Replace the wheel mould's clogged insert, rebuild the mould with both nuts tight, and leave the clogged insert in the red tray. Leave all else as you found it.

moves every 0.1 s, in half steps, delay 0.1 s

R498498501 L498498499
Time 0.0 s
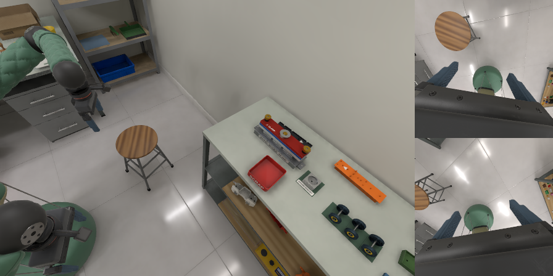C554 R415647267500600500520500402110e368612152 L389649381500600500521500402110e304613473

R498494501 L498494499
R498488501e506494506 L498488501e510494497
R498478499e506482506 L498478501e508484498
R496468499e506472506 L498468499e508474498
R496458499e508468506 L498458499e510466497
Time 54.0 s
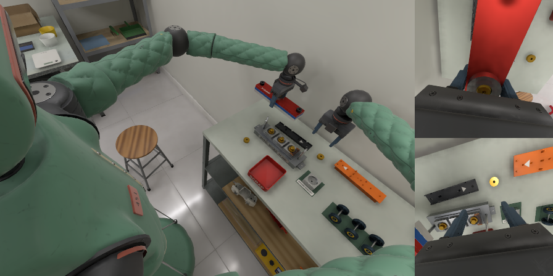C554 R624663373501600500558500419076e605575250 L589660431500600500418500442058e462595447

R403494523 L483484589e498502501
R404498521 L487484573e505506496
R416494519 L490482551e517504493
R427498514 L492484536e520504492
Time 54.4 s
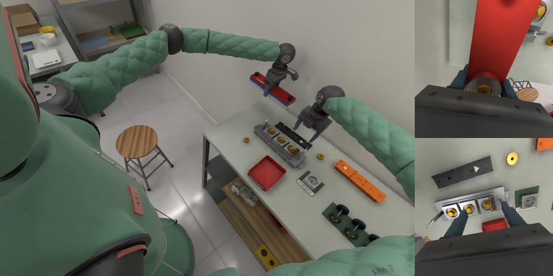C554 R607662377501600500558500419076e604572254 L587660447500600500419500442058e458595449

R446498508 L496484516e520508490
R462498505 Le526508488
R480496502 L501484496500500500500e528502487
Le526504488
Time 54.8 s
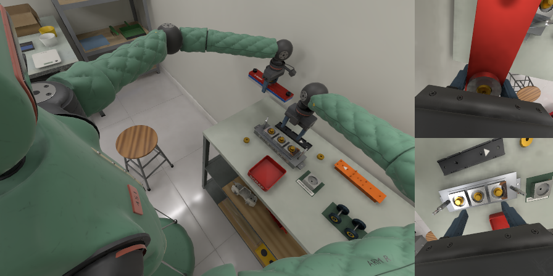C554 R597662380501600500558500419076e604572256 L586660451500600500419500442058e458595449

L499484496
hold
hold
hold
L501484496
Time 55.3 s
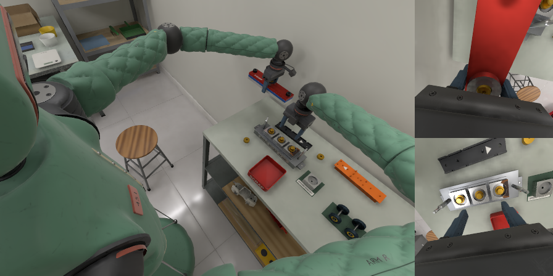C554 R597662380500600500558500419076e604572256 L586660451500600500419500442058e458595449

R500496494 L502482493
hold
hold
R499498496
L497484497
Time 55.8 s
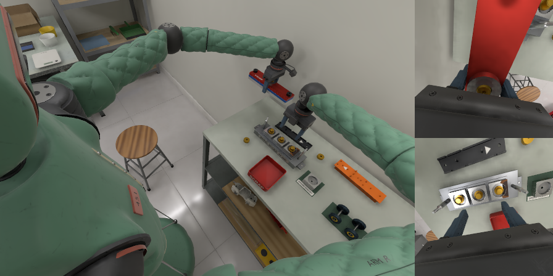C554 R597662379500600500558500419076e604572256 L586660450500600500419500442058e458595449

R505502490500500500460
R523516474
R538536459
R544556453
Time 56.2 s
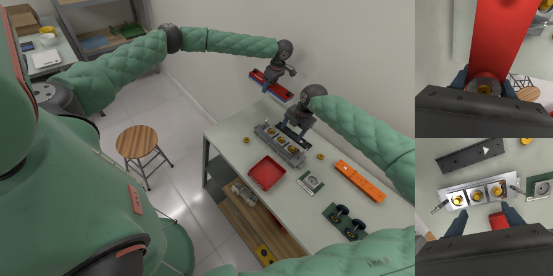C554 R600665376500600500558500419076e605575252 L586660450500600500419500442058e458595449

R538566459
R520564477500500500500
R504550493e497540526
R498534499e496530528
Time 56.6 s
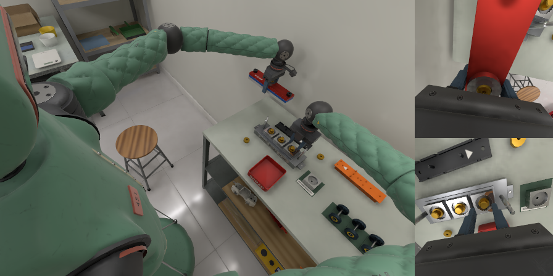C554 R607679370500600500558500419036e606582250 L586660450500600500419500442058e458595449

R498516499e497524524
R499504496e497522518
Re497514518
hold
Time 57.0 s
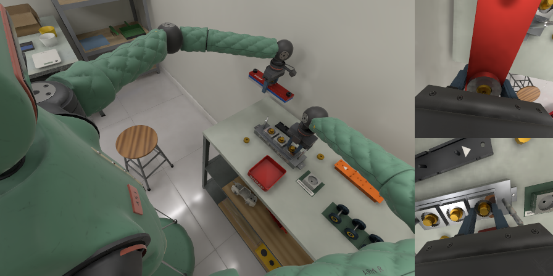C554 R607683370500600500558500419036e606583250 L586660450500600500419500442058e458595449

hold
hold
R499498498500500500473
hold
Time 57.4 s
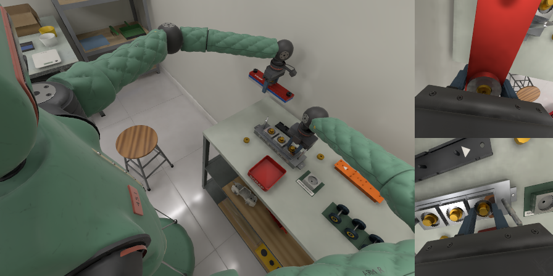C554 R607683370500600500558500419032e606583250 L586660450500600500419500442058e458595449

R499496496
hold
hold
R499492496
R499478496
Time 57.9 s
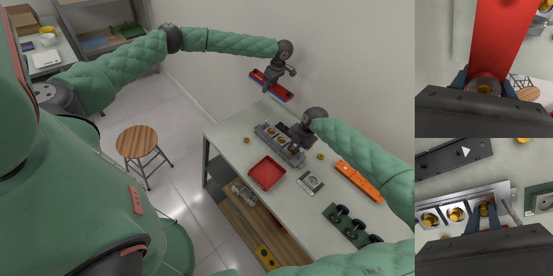C554 R607683370500600500558500419019e606583250 L586660450500600500419500442058e458595449

R499460496
R499436498 L499484496
R499416496
R502404487
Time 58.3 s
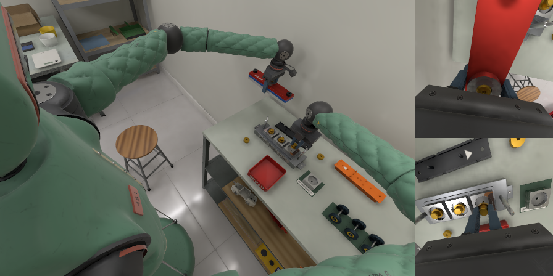C554 R607671370500600500558500419019e606577248 L586660450500600500419500442058e458595449

R508406472e500466485
R518422455e501468468
R524440441
R528468427
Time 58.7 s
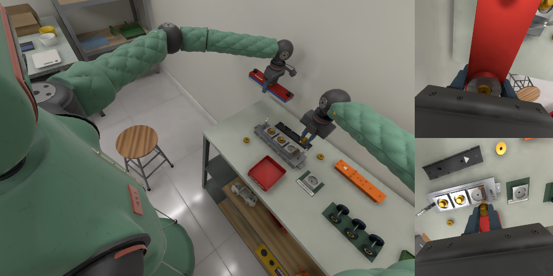C554 R610656362500600500558500419019e606568238 L586660450500600500419500442058e458595449

R535488414
R539510409
R537524409
R530542420e501528456
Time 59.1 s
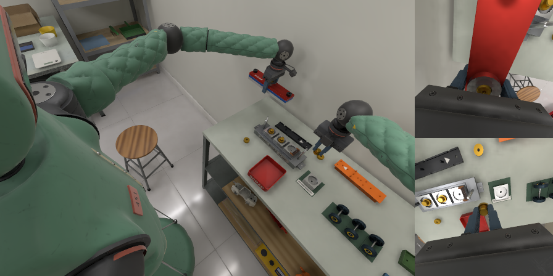C554 R618657345500600500558500419019e607570221 L586660450500600500419500442058e458595449

R526554436
R517566453
R510572465
R505564482
